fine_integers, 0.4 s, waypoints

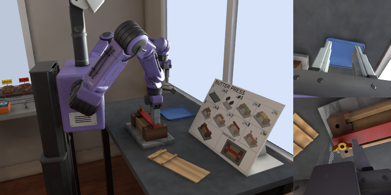R 358 -63 123, 0 0 -100, -11 99 0, 41. L 480 361 181, 0 0 -100, 97 23 0, 44. Base. Camera 163 -1246 651, 13 93 -33, 99 -14 -3
35814,-6267,12255,1710,-31361,-4,4080,48003,36127,18128,-19523,-24606,9,4395,0,0,0

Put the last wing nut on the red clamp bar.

35824,-6254,12244,1727,-31362,-12,5380,48009,36131,18125,-19522,-24605,8,4395,2,0,-1
